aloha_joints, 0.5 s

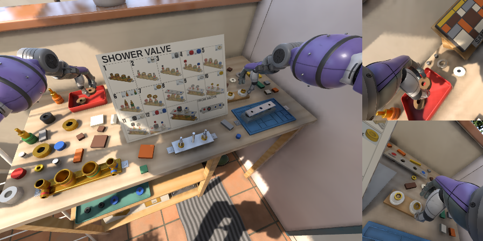R joints 114 37 -109 51 102 -34 0, 707 -285 61, 0 0 -100, 97 23 0, 50, tips 15 15 124, 24 79 126, 6 80 125, -10 40 66. L joints 89 44 -52 52 62 -52 2, 683 395 59, 0 0 -100, -100 -1 0, 35, tips 15 -21 124, 24 -71 125, 6 -71 125, -10 -42 56. Torso joints 396. Base. Head 0 52. Camera 173 0 489, 62 0 -78, 0 -100 0
[1.550, 0.760, -0.905, 0.907, 1.084, -0.908, 0.042, 0.36, 0.015, -0.021, 0.124, 0.024, -0.071, 0.125, 0.006, -0.071, 0.125, -0.010, -0.042, 0.056, 1.995, 0.643, -1.909, 0.893, 1.773, -0.589, -0.001, 0.52, 0.015, 0.015, 0.124, 0.024, 0.079, 0.126, 0.006, 0.080, 0.125, -0.010, 0.040, 0.066, 0.396, 0.000, 0.000, 0.000, 0.001, 0.902]

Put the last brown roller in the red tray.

[1.543, 0.752, -0.924, 0.891, 1.089, -0.879, 0.042, 0.21, 0.016, -0.038, 0.121, 0.023, -0.063, 0.123, 0.006, -0.063, 0.123, -0.010, -0.042, 0.056, 1.995, 0.643, -1.908, 0.893, 1.774, -0.590, -0.002, 0.52, 0.015, 0.015, 0.124, 0.024, 0.079, 0.126, 0.006, 0.080, 0.125, -0.009, 0.040, 0.066, 0.396, 0.000, 0.000, 0.000, 0.000, 0.902]
